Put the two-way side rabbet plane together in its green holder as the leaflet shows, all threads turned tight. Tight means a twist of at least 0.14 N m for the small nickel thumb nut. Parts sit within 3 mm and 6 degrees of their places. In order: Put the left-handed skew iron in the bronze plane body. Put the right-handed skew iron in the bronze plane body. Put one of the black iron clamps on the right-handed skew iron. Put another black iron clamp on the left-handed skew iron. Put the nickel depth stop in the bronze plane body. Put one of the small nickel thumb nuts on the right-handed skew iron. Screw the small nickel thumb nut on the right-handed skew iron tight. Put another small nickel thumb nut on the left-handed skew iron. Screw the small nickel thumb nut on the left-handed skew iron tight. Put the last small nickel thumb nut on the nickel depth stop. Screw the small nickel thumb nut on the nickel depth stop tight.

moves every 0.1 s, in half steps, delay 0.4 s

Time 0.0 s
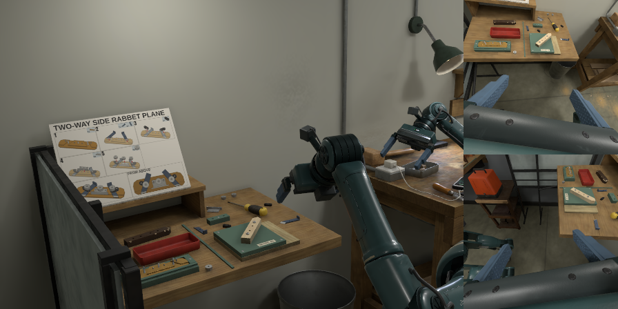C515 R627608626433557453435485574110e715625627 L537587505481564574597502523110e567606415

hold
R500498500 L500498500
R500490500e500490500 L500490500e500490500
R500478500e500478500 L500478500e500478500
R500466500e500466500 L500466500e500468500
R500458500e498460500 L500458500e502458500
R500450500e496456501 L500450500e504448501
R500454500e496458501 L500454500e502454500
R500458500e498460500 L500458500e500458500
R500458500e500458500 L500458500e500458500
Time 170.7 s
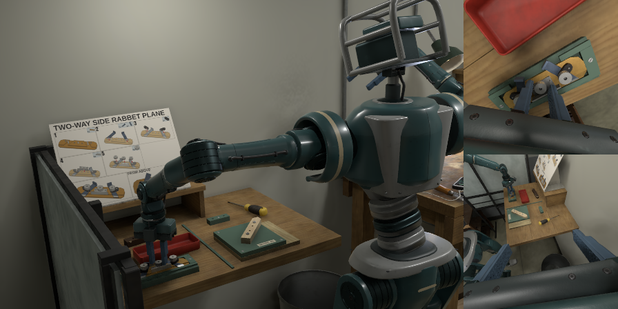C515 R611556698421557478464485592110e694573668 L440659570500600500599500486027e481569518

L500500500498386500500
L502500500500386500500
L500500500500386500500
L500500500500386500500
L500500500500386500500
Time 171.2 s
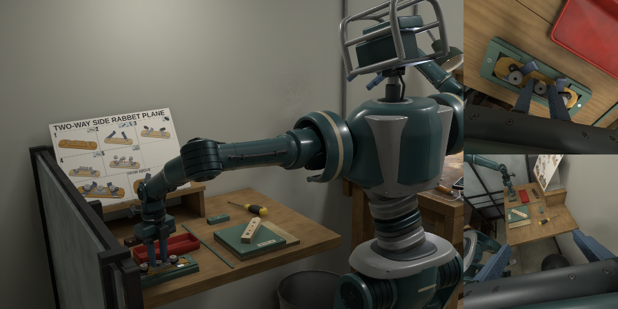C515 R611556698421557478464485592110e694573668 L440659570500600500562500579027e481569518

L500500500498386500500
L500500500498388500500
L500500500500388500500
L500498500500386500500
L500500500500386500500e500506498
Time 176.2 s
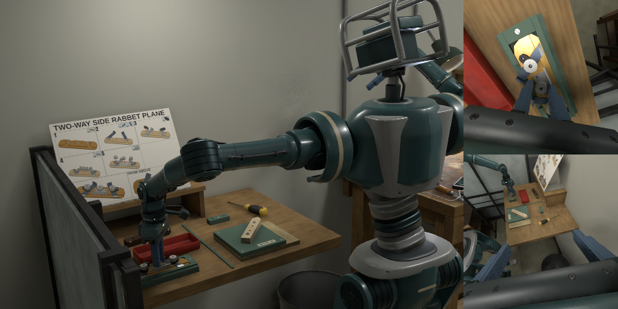C515 R611556698421557478464485592110e694573668 L440659570500600500497500400027e481569518

L500500500500386500500
L500500500500386500500e501504496
L500500500500386500500
L500500500498388500500
L500500498498388500500
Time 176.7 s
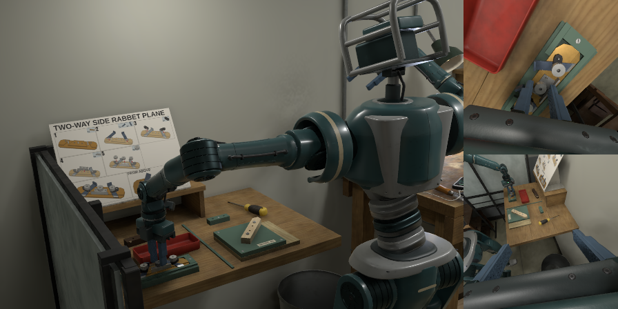C515 R611556698421557478464485592110e694573668 L440659570500600500585500447027e481569518

L500500500498388502500
L500500500500386502500
L500500500500386500500
L500500500500388500500
L500500500498386500500
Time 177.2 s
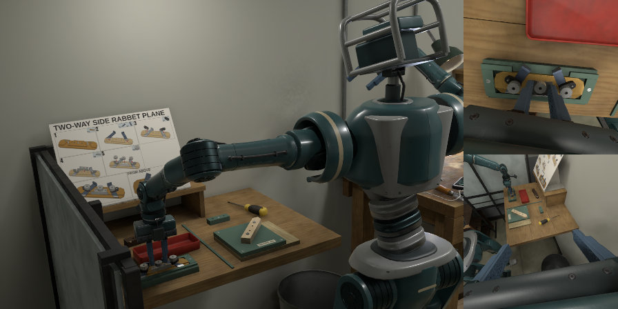C515 R611556698421557478464485592110e694573668 L440659570500600500588500547027e481569518

L500500500498388500500
L500500500500388500500
L500500500500386500500
L500500500500386500500
L500500500500386500500
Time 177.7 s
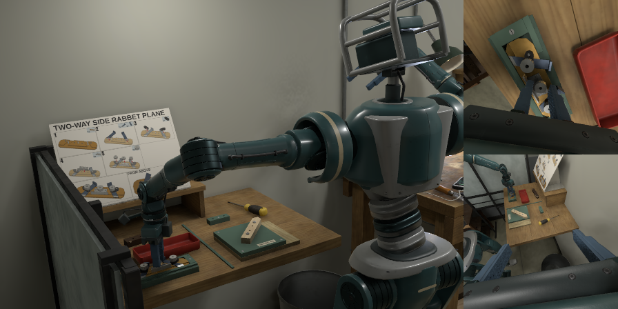C515 R611556698421557478464485592110e694573668 L440659570500600500503500600027e481569518

L500500500498388500500e500506498
L500500500498386500500
L500500502500386500500
L500500500500396500473
hold
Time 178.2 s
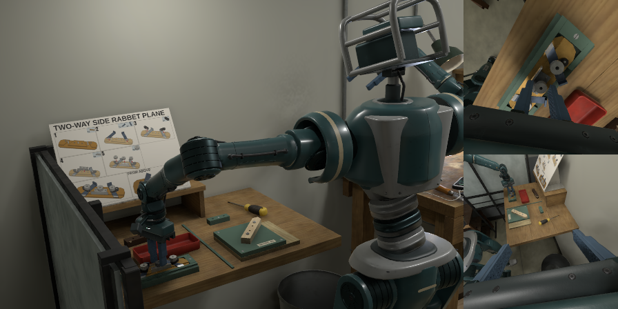C515 R611556698421557478464485592110e694573668 L440659570500600500415500553027e481568518

L500500500500498500500
L500500500500554500500
L500500500500592500500
L502500500500610500500
L502500500500610500500
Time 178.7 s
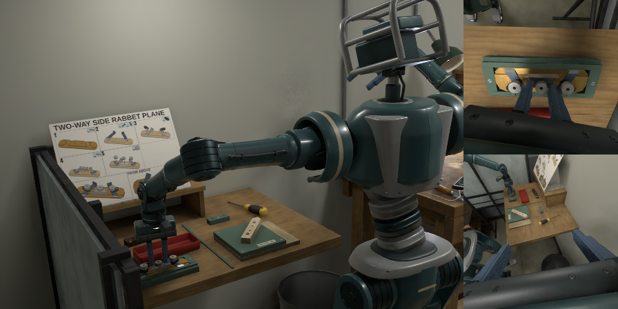C515 R611556698421557478464485592110e694573668 L440659570500600500405500469027e481569518

L502500500500610500500
L502500500500612498500
L502500500500612498500
L502500500502612498500
L502500500502612498500
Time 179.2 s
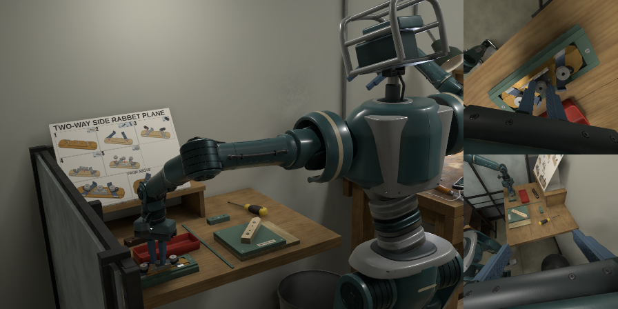C515 R611556698421557478464485592110e694573668 L440659570500600500410500544019e481568518

L500500500500610500500
L500500502500612500500e501506496
L500500502502614500500
L502500502502612500500
L502500500502612500500
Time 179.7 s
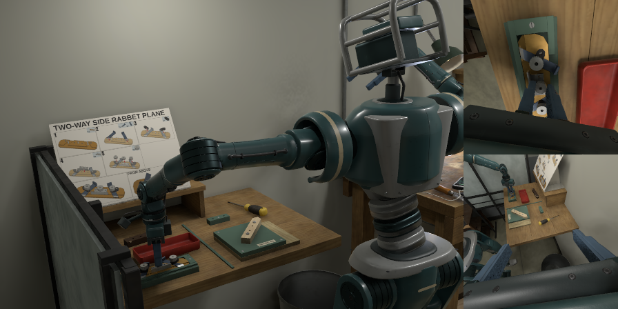C515 R611556698421557478464485592110e694573668 L440659570500600500492500600019e481568518

L502500502502612498500
L502500502500612498500
L502500502500614498500
L502500502502614498500
L502498502502612498500
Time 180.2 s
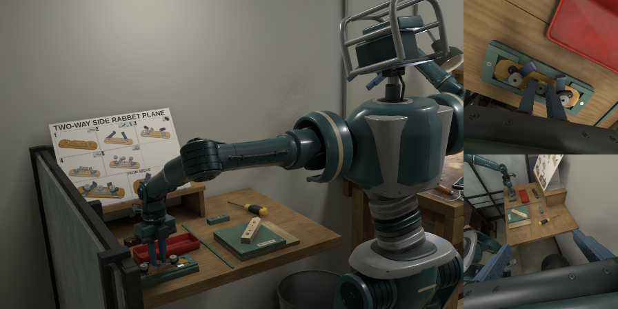C515 R611556698421557478464485592110e694573668 L440659570499600500581501559019e481569518

L502498502500612498500
L502498502500612498500
L502498502500610498500
L502498502502612498500
L502498502502614498500
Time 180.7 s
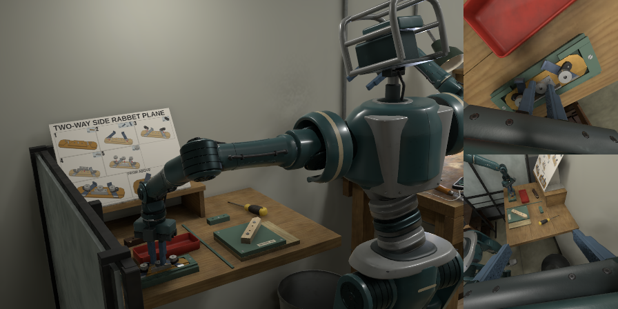C515 R611556698421557478464485592110e694573668 L440659570499600500592501461019e481569518

L502498502500612498500
L502498502500612500500e501504496
L502498502502614500500
L502498502502604498500
L502498502500566498500
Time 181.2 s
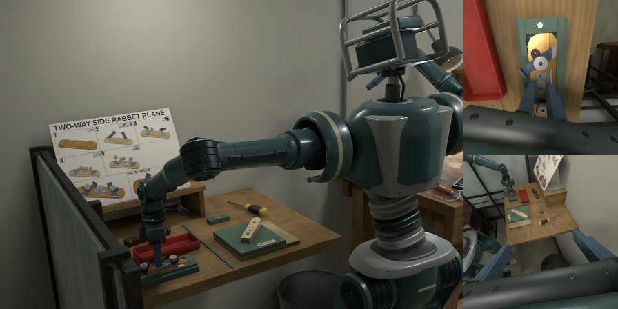C515 R611556698421557478464485592110e694573668 L440660570500600500513500401019e481569518

L502498502500524500500
hold
hold
L502498500500454500510
L502498500500410500508
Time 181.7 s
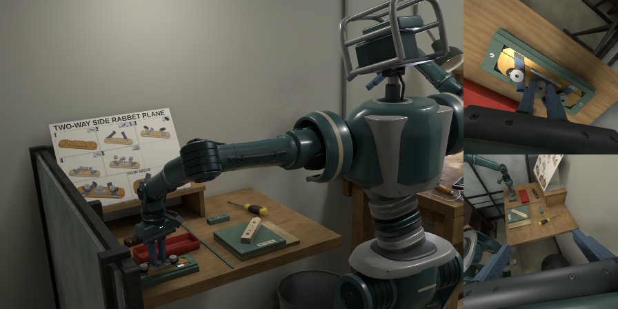C515 R611556698421557478464485592110e694573668 L440660570500600499431499428019e481569518

L500498500500392500500
L498500500500392500500
L498502500500390500500
L500500500500390500500
L500500500500390500500
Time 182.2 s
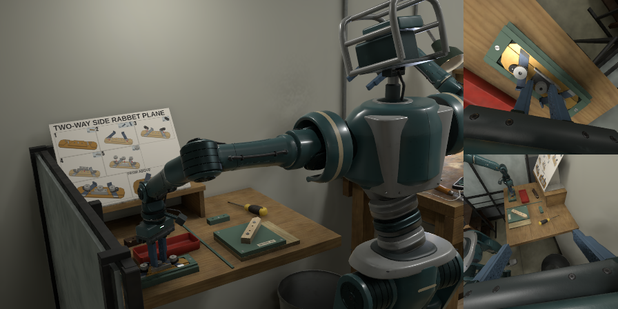C515 R611556698421557478464485592110e694573668 L441659570500600500455500411027e481569518

L500500500498390500500
L500500500498394500500
L500500500500392500500
L500500500500392500500e501504496
L500500500498392500500
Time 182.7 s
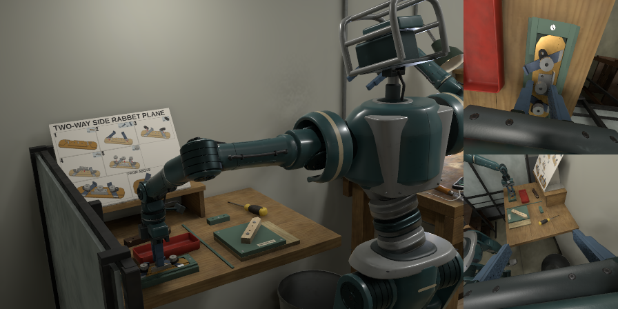C515 R611556698421557478464485592110e694573668 L440659570500600500551500414027e481569518

L500500500498392500500
L500500500500392502500
L500498500500392502500
L500500500500392500500
L500500500498390500500
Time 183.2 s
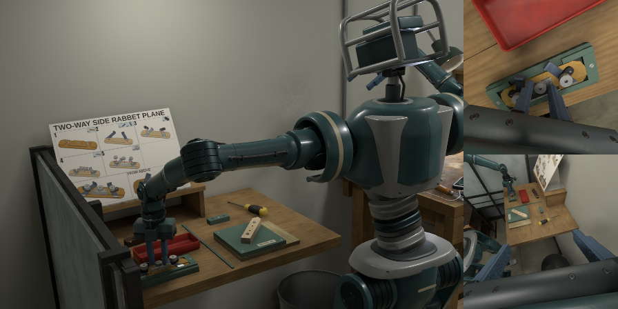C515 R611556698421557478464485592110e694573668 L440659570500600500600500497027e481569518

L500500500498392500500
L500500500500392500500
L500500500500390500500
L500500500500392500500
L500500500500400500473
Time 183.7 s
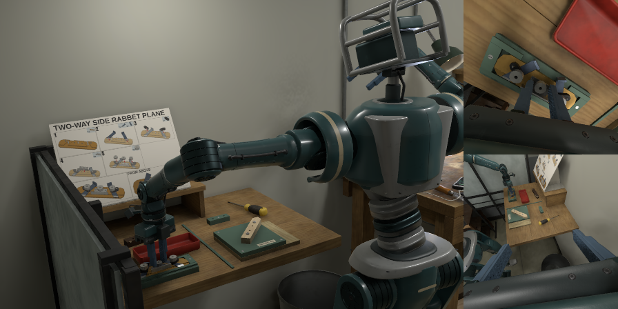C515 R611556698421557478464485592110e694573668 L440659570500600500557500582027e481569518

hold
L500500500500500500500
L500500500500554500500
L500500500500590500500
L500500500500606500500
